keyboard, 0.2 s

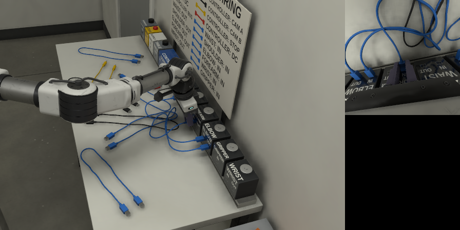R 104 843 994, 21 97 8, -33 0 94, 17. Base. Camera 1696, 4 64 77, 100 -6 0

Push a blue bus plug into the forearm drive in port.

> z13
